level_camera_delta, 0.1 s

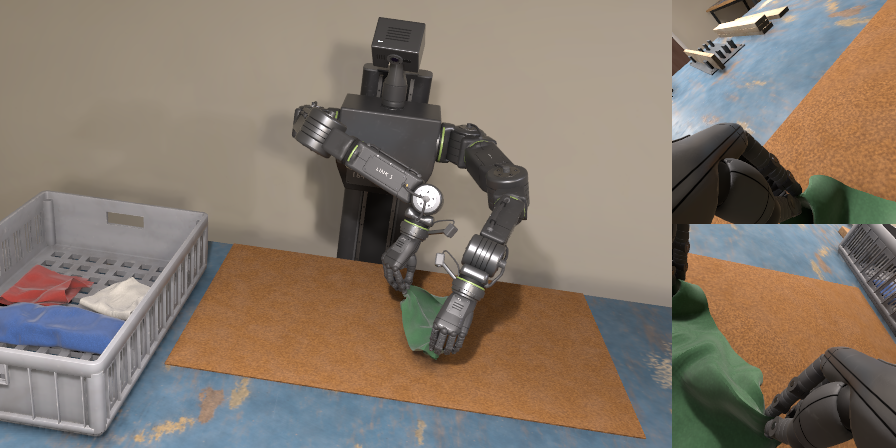R 225 734 1306, 23 97 4, -80 21 -57, 0, tips 12 33 105, 19 43 106, 2 40 106, -11 38 102, -23 39 92. L 275 754 1123, -10 98 15, 45 -9 89, 0, tips 11 -33 104, 17 -43 106, 3 -43 106, -11 -38 103, -23 -40 92. Base. Camera 807, 4 41 91, 99 -10 0

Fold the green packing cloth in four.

R499498500500499501500t503523489i497485493m502493496r500501500l500501500 L501498500499500500500t505478490i499514494m501508496r500499500l500500500
